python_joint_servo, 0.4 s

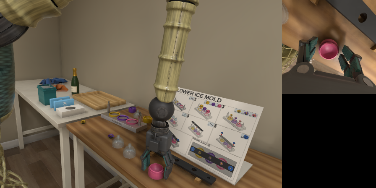R joints 132 42 -30 125 16 6 -66, 372 -571 28, 0 -1 -100, 0 -100 1, 76. Torso joints 824. Base. Camera -172 -769 451, 86 44 -25, 47 -88 6
arm.servo_j([2.312, 0.736, -0.519, 2.189, 0.286, 0.105, -1.157])
arm.gripper.move(0.076)
torso.move(0.824)
base.move(0.000, 0.000, 0.000)

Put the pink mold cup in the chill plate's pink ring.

arm.servo_j([2.315, 0.734, -0.521, 2.190, 0.290, 0.104, -1.153])
arm.gripper.move(0.050)
